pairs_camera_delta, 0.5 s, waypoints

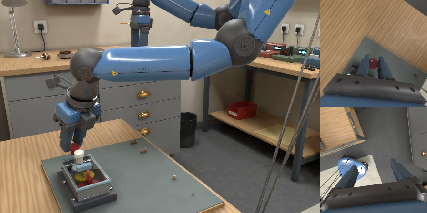R -82 -221 1178, -7 95 31, -36 -32 88, 94. L -222 91 776, -31 79 53, 63 -25 73, 28. Base. Camera 400, -1 -95 -31

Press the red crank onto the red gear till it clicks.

R: position x=+0 y=+0 z=+0 rotation rx=+0.0 ry=-0.1 rz=+0.2 | L: position x=+30 y=-38 z=-76 rotation rx=+0.0 ry=-4.5 rz=-1.4 grip=-28 | base forward=+0 left=+0 turn_left=+0.0
